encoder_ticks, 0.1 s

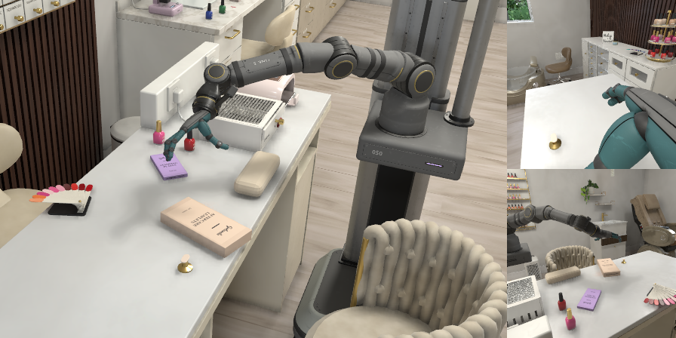R joints 44 67 -22 40 -99 -56 154, 583 -412 195, 51 51 -70, 73 -69 2, 81, tips 12 -31 89, 18 110 90, 3 110 91. Torso joints 542. Camera 1766 65 906, -83 -24 -50, -32 95 7
2549,2813,1797,2498,918,1416,3796,81,12,-31,89,18,110,90,3,110,91,542

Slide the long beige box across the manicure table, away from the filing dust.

2550,2815,1801,2497,916,1418,3795,81,12,-32,89,18,110,90,3,110,91,529
